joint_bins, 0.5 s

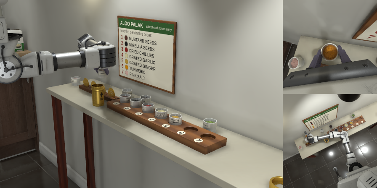R joints 11 90 -90 95 -121 69 59, 790 385 95, 52 30 -80, 51 -86 0, 49. Torso joints 669. Camera 27 -1226 536, 51 81 -31, 85 -53 0

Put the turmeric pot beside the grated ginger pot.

181 135 136 171 131 148 152 91 128
